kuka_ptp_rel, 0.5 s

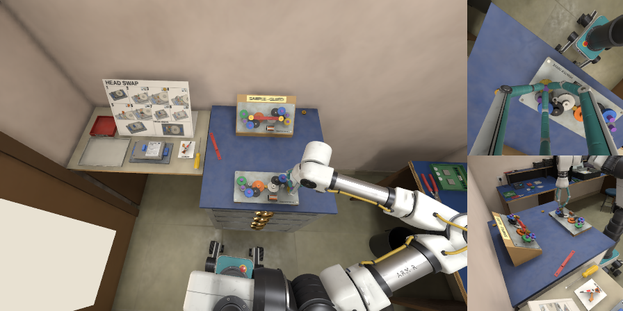R joints 129 59 -115 137 105 -82 -27, 435 -214 63, -1 0 -100, -16 99 0, 9, tips 0 -9 199, 10 7 199, -10 6 199. Torso joints 295. Base. Camera 111 0 907, 47 7 -88, 13 -99 0

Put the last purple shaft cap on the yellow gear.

GRIP(14.2)
SET_thumb({thumb_x 0.0, thumb_y -10.9, thumb_z 2.8})
SET_index({index_x 17.5, index_y 9.2, index_z 5.1})
SET_middle({middle_x -17.4, middle_y 9.1, middle_z 5.8})
